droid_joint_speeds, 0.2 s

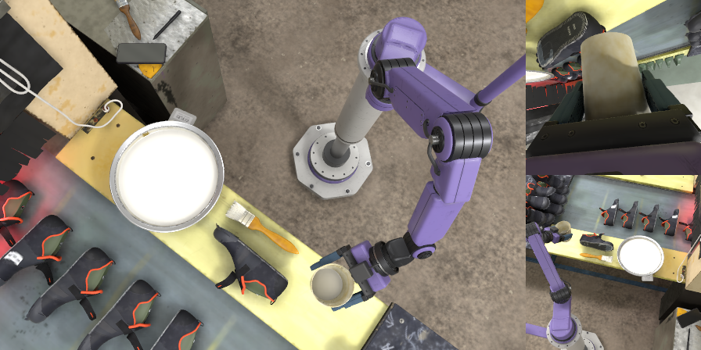R joints -17 -25 38 118 -95 52 151, 540 182 184, 76 -37 -54, 44 90 0, 83. Camera 598 60 1108, -18 -14 -97, -60 80 -1

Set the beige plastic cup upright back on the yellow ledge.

[0.01, -0.24, 0.44, -0.19, -0.53, -0.13, 0.35, 0.19]
